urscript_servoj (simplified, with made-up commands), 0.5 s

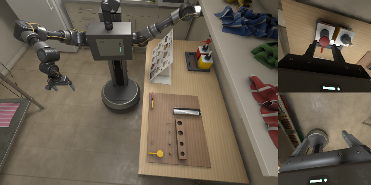R joints 136 33 -128 103 -73 35 152, 511 -299 154, 0 0 -100, 0 -100 0, 110. L joints -1 131 -79 49 -48 80 -46, 60 856 244, 0 0 -100, 99 -11 0, 50. Torso joints 613. Base. Camera 1070 183 949, -54 4 -84, 4 100 2
right: servoj([2.3787, 0.5755, -2.2266, 1.7929, -1.2744, 0.6040, 2.6564])
right: rq_move(0)
left: servoj([-0.0115, 2.2906, -1.3768, 0.8521, -0.8294, 1.3877, -0.7977])
left: rq_move(139)
set_torso([0.613])
set_base([0.000, 0.000, 0.0000])

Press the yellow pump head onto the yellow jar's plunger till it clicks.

right: servoj([2.3691, 0.5695, -2.2328, 1.7742, -1.2725, 0.6059, 2.6433])
left: servoj([-0.0205, 2.2941, -1.3630, 0.8593, -0.8349, 1.3819, -0.7926])
set_base([0.038, -0.001, -0.0485])
